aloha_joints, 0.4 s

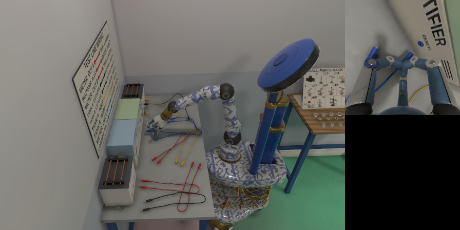R joints 29 7 21 112 3 23 52, 585 -68 36, 61 -3 -79, 34 -89 30, 0, tips 0 -8 133, 6 3 129, -7 7 133. Torso joints 289. Base. Camera 423 1134 1134, 1 -78 -63, -100 1 -3
[0.498, 0.124, 0.364, 1.961, 0.052, 0.407, 0.915, 0.00, 0.000, -0.008, 0.133, 0.006, 0.003, 0.129, -0.007, 0.007, 0.133, 0.289, 0.000, 0.000, 0.000]

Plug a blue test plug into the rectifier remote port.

[0.492, 0.155, 0.364, 1.943, 0.050, 0.388, 0.910, 0.00, 0.000, 0.002, 0.125, -0.003, -0.002, 0.123, 0.007, -0.004, 0.121, 0.289, 0.000, 0.000, 0.000]
